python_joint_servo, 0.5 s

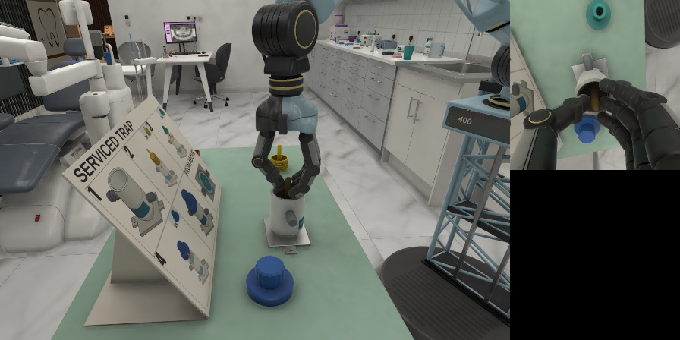R joints 31 43 40 96 -30 55 -124, 748 -36 950, -4 3 -100, -80 60 5, 11, tips 0 -18 175, 30 15 178, 0 17 178, -30 15 178. Torso joints 494. Camera 1037 428 1245, -38 -81 -45, -90 43 -1
arm.servo_j([0.545, 0.755, 0.695, 1.676, -0.523, 0.954, -2.158])
arm.gripper.move(0.011)
arm.move_thumb(0.000, -0.018, 0.175)
arm.move_index(0.030, 0.015, 0.178)
arm.move_middle(0.000, 0.017, 0.178)
arm.move_ring(-0.030, 0.015, 0.178)
torso.move(0.494)

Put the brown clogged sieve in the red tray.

arm.servo_j([0.559, 0.716, 0.718, 1.659, -0.492, 1.005, -2.170])
arm.gripper.move(0.000)
arm.move_thumb(0.000, -0.009, 0.172)
arm.move_index(0.030, 0.009, 0.176)
arm.move_middle(0.000, 0.010, 0.176)
arm.move_ring(-0.030, 0.009, 0.176)
